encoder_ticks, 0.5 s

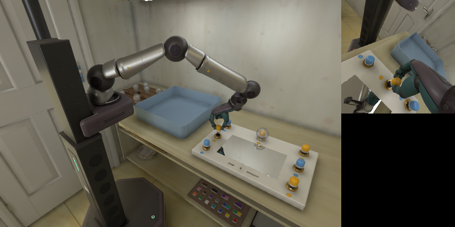R joints 52 72 -6 47 18 96 -163, 393 -413 92, 0 0 -100, -24 97 0, 18, tips 15 30 124, 24 61 125, 6 63 125, -10 43 56, -22 42 51. Torso joints 708. Base. Camera -306 -753 606, 63 60 -49, 66 -75 -5
2638,2867,1979,2588,2256,3139,190,18,15,30,124,24,61,125,6,63,125,-10,43,56,-22,42,51,708,0,0,2048

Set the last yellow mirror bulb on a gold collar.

2641,2882,1980,2580,2255,3132,188,3,16,52,117,22,52,122,6,52,121,-10,42,56,-21,41,51,708,0,0,2048
